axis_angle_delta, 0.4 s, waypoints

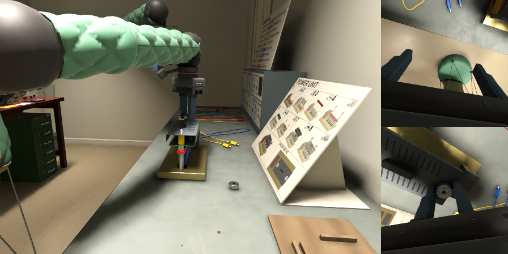R 802 80 947, 0 -1 -100, -62 78 0, 32. L 672 310 1091, 0 1 -100, 0 -100 -1, 110. Camera 841 -711 1107, -4 97 -24, 100 4 1

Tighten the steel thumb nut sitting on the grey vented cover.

right position: 0.0 0.0 0.2; rotation: -0.77 0.56 -0.31 0.1; gripper: 2.1
left position: 0.0 0.0 0.0; rotation: 0.79 -0.61 -0.12 0.1
